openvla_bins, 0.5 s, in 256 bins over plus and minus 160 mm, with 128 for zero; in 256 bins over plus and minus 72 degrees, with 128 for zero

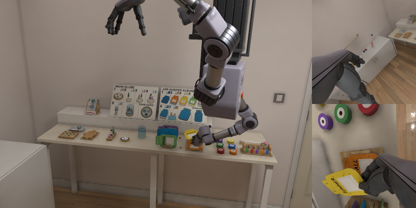R 289 263 2026, -47 -9 88, 28 93 25, 0, tips 15 41 123, 21 52 125, 5 52 124, -12 42 56, -28 40 51. L -98 -260 948, -2 96 29, 93 13 -35, 96, tips 15 12 123, 26 -105 124, 5 -106 125, -16 -106 122, -40 -102 103. Base. Camera 1783, 2 -96 -29

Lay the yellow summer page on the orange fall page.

128 149 116 111 142 152 0 128 128 127 128 127 127 128 128 128 128 129 127 128 129 127 128 128 128 128 128 128 255 128 128 128 128 128 128 128 128 128 128 128 128 128 128 128 128 128 128
